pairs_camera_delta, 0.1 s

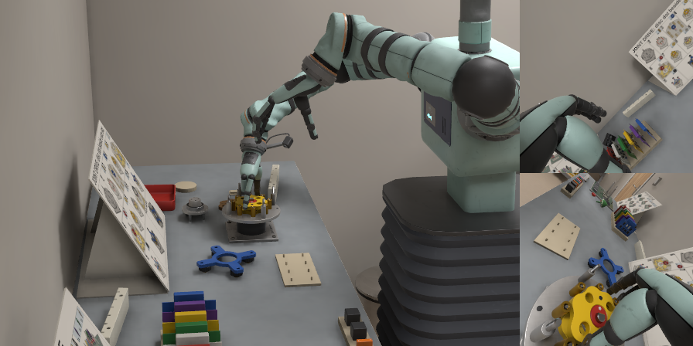R -21 64 2095, 0 95 31, -32 29 -90, 52, tips 13 -5 105, 12 83 105, 6 37 53. L 46 -67 1531, -1 94 34, 99 -3 11, 81, tips 13 10 103, 18 -89 104, 3 -90 105. Base. Camera 859, 0 -94 -34

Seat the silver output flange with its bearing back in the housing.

R: position x=+0 y=-8 z=-3 thumb thumb_x=+0 thumb_y=+0 thumb_z=+0 index index_x=+0 index_y=+0 index_z=+0 middle middle_x=+0 middle_y=+0 middle_z=+0 | base forward=+0 left=+0 turn_left=+0.0
